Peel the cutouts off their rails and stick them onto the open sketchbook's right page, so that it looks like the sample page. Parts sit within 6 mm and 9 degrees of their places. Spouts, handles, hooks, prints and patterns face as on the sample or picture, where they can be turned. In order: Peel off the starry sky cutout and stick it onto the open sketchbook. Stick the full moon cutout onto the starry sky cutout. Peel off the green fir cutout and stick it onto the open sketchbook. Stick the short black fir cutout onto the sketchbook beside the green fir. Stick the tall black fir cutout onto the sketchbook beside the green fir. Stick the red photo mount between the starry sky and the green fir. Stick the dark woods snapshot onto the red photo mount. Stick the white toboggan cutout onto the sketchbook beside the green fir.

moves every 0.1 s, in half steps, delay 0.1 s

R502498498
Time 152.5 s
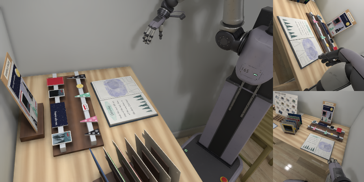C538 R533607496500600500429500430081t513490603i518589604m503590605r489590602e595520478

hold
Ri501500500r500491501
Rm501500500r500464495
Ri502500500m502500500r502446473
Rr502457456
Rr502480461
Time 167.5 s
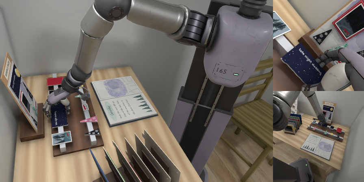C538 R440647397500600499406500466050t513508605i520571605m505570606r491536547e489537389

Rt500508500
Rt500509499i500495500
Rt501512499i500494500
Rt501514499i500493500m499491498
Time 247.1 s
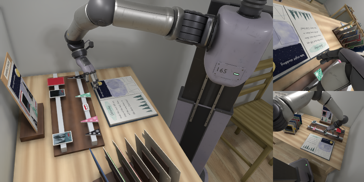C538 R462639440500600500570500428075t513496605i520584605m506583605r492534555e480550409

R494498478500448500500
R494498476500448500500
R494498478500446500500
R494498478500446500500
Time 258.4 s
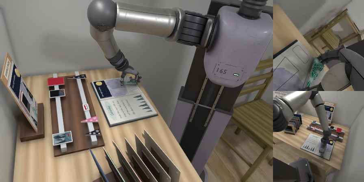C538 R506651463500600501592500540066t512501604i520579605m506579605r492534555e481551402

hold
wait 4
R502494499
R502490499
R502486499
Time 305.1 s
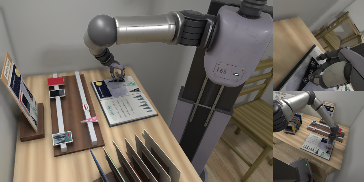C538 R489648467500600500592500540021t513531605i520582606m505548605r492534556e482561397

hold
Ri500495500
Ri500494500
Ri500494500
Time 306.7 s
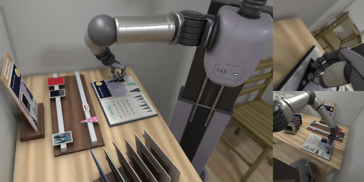C538 R491649468500600500592500540009t513531605i520558605m505548605r492534555e482561397

R508500502i500496500
Ri500495500
R508500502i500495500
R508500502i500495500
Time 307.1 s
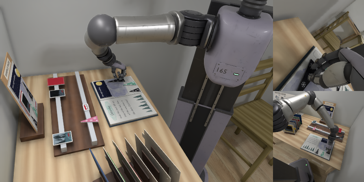C538 R492649468500600500592500540007t513531605i520553605m505548605r492534555e482561397

R508500502t500501499
R508498502t500500499i500497500
R508498500
R508498500t500499500
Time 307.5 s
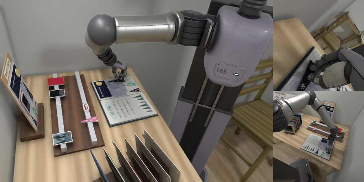C538 R492649469500600500592500540004t513532604i520549605m505548605r492534555e481561398

R508500502
R508500502
R508500502
R508500502
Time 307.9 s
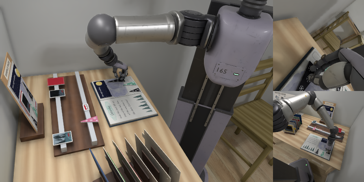C538 R493649469500600500592500540004t513531604i520548605m505548605r492534555e481561398

R508500502
R508500502500502500500
R508500502
R508500502
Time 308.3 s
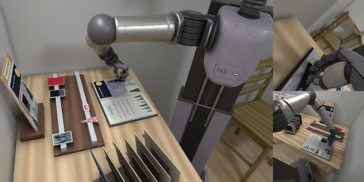C538 R494649469500600500592500540004t513531604i520548605m505548605r492534555e481561398

R508500502
hold
R508498500
R508498500
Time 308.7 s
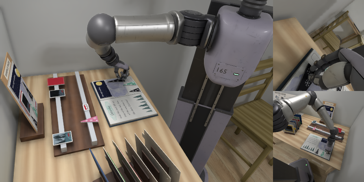C538 R495649470500600500592500539004t513531604i520548605m505548605r492534555e481561399

R508500500
R506500502
R506500502
R504502501
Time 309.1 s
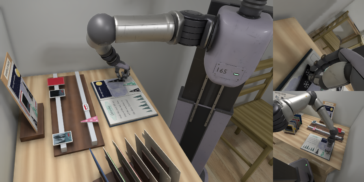C538 R496650470500600500592500539004t513531604i520548605m505548605r492534555e481561399

R502508501
R502510499
hold
R501504498
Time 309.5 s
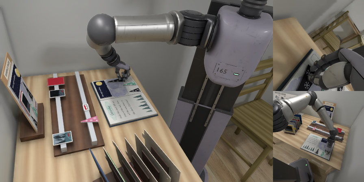C538 R496650470500600500592500539004t513531604i519547605m505548605r492534555e481561400

R501496498
R480492490i501500500
R443490474
R428492468
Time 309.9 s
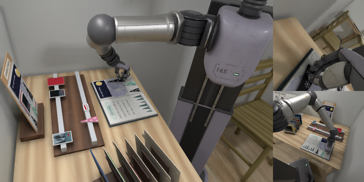C538 R495650470500600500592500539004t513531604i520547605m505548605r492534555e481561399

R443498472
R469504483
R489510493
R499512498
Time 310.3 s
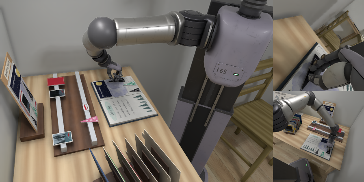C538 R487650466500600500592500539004t513531604i520547605m505548605r492534555e482562396

Ri499500500
R502502499
R501496498
R501490498
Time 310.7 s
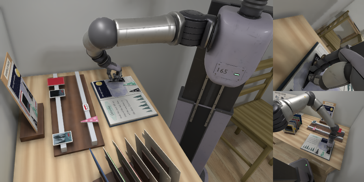C538 R486650466500600500592500539004t513531604i520547605m505548605r492534555e482563397

R502486499i500501500
R502484499
hold
R502494501
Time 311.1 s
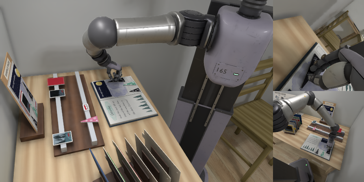C538 R486649466500600500592500539004t513531604i520548605m505548605r492534555e482562396

hold
hold
R501492498500508500500t500491500i500509500m500509500
R501484498500516500500t500482500i500516500m500517500
R495474495500530500500t500475500i500522500m500524500
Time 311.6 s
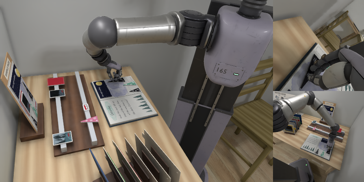C538 R486648466500600500592500539008t513529604i520550605m505549605r492534555e482562396

R492470492500540500500t500473500i500527500m500527500
R487468486500548500500t500476500i500524500m500524500
R482468483500552500500t500484499
R477472479500552500500i500507499e491490525
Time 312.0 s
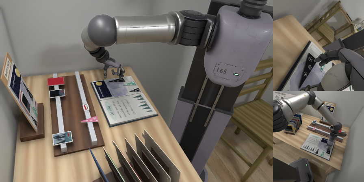C538 R485644465500600500598500521069t513499605i520581606m505580606r492534555e482561397

R473476476500552500500e493490527
R472482474500552500500
R470486473500552500500
R470488473500552500500
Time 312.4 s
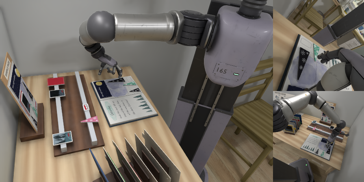C538 R481641462500600500600500493081t513491604i520588605m505587605r492534555e481559401

R470490473500552500500
R469494471500552500500
R469496471500554500500
R469496471500554500500
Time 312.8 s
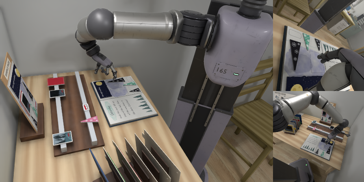C538 R476639458500600500594500466081t513491604i520588605m505587605r492534555e480559404

R468496473500554500500
R467498475499552502500
R466498474498552501500
R465498476498552501500
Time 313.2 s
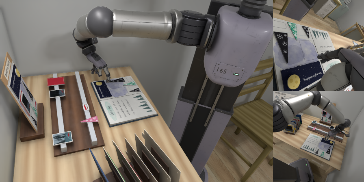C538 R471639453500600501581500441081t513491604i520588605m505587605r492534555e479559408

R464498478500552500500
R464498480500552500500
R462498481500552500500
R461498483500552500500
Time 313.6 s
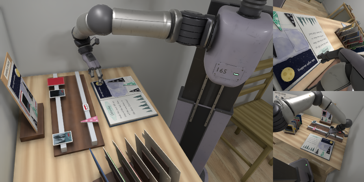C538 R465639450501600500561500421081t513491604i520588605m505587605r492534555e479558411

R460498485500554500500
R460498487500554500500
R460498487499552502500
R459498489499552502500
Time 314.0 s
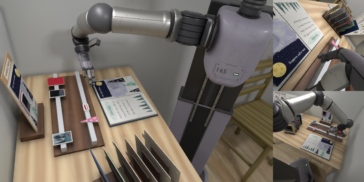C538 R459639448501600500537500407081t513491604i520588605m505587605r492534555e479558414

R461498492499552502500
R460498493500552500500
R458498493500554500500e501488513
R458498493500554500500
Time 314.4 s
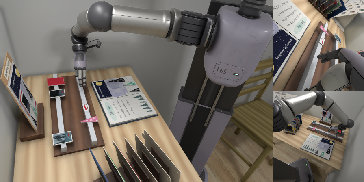C538 R453639447500600500510500400081t513491604i520588605m505587605r492534555e479557415

R458498495499554502500
R459498497499552502500
R459498497500552500500
R459498499500552500500
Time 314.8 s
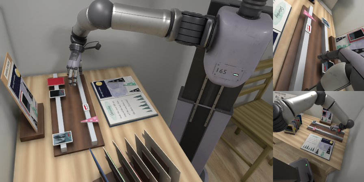C538 R446639446500600500481500402081t513491604i520588605m505587605r492534555e479555416

R459498499500552500500
R458498501500552500500
R458498501500552500500
R458498501499554502500
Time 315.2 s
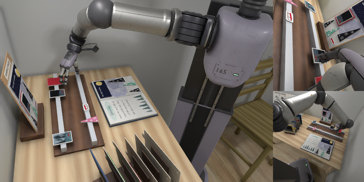C538 R439639446501600500455500411081t513491604i520588605m505587605r492534555e479554416

R458498501501554502500
R460498504501554502500
R460498504500552500500
R460498504500552500500
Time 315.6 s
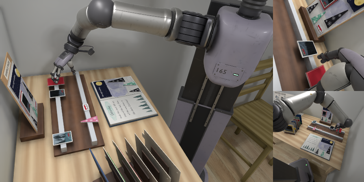C538 R433639446500600500432500427081t513491604i520588605m505587605r492534555e479553414

R460498504500552500500
R462498504500550500500
R464498505500548500500
R470498504500538500500
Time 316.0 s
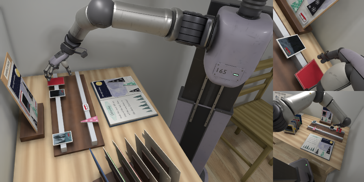C538 R426639447500600499414500448081t513491604i520588605m505587605r492534555e479553412

R479498503502528501500
R487498501501518502500
hold
R500498500
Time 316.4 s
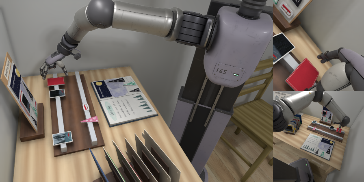C538 R422639448500600500407500464081t513491604i520588605m505587605r492534555e479552411

R502498501500500500500
hold
hold
hold
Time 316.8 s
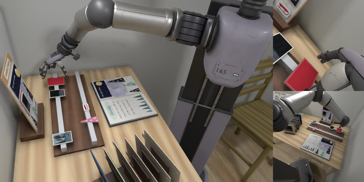C538 R422639448500600500406500466081t513491604i520588605m505587605r492534555e479552411

R502504499
R501512498
R501522498
R501530498
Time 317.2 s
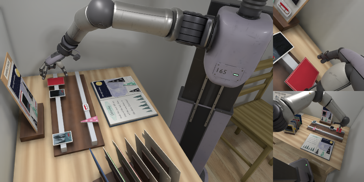C538 R422640448500600500406500466081t513491604i520588605m505587605r492534555e479552411

R500532500
R500532500
R500526500
R502518499
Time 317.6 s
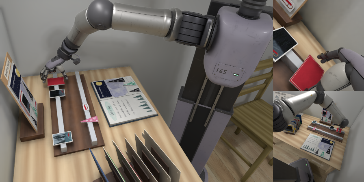C538 R421645448500600500406500466081t513491604i520588605m505587605r492534555e479555414

R502510499
hold
hold
hold
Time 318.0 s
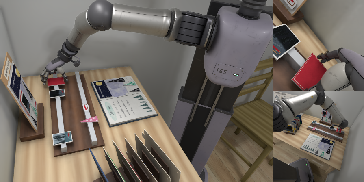C538 R421647448500600500406500466081t513491604i520588605m505587605r492534555e479556415

Rt500507501i500496501m500496500
Ri500495501m500495500
Rt500506500m500495500
Rt500502500i500497500m500495500
Rt500499500i500497499m500496500
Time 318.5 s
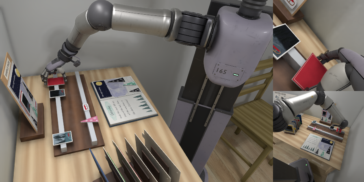C538 R421647448500600500406500466073t513497604i520582606m505582605r492534555e479556415

hold
Rt500502500i500502500m500499500
Rt500508501i500500501m500498500r500500499
R502498499r500500497
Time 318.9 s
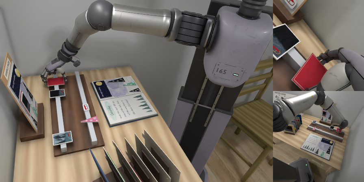C538 R421647448500600500406500466071t513497604i520582605m505580605r492534555e479556415

Rt500506501
Rm500497500
Rr500501498
hold
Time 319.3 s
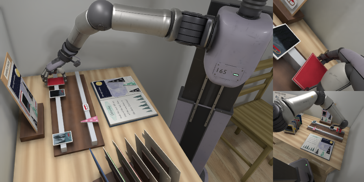C538 R421647448500600500406500466069t513498605i520581606m505580605r492534552e479556415

Rr500501498
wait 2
Rt500508501i500498500m500496500r500500499
R501500498t500509501r500500498
Rr500501498
hold
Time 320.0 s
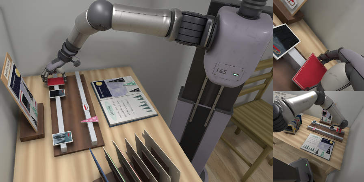C538 R421647448500600500406500466069t513498605i520580606m505579605r492535549e479556415

Rr500501499
Ri500497500m500496500
Ri500496500m500496500
hold
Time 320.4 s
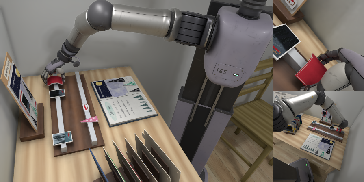C538 R421647448500600500406500466061t513505606i520579606m505577605r492536548e479556415

Rt500503499
Rt500502499
Ri500501500m500499500r500499501
Ri500499500r500499502
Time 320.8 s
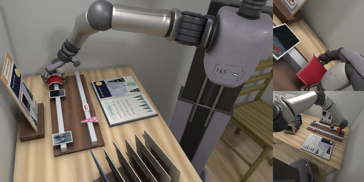C538 R421647448500600500406500466057t513506605i520576606m505575605r492536548e479556415

hold
R502494499t500501500i500499500r500501500
R502488499t500499500i500501500m500501500r500501498
R502480499t500498500i500503500m500502500
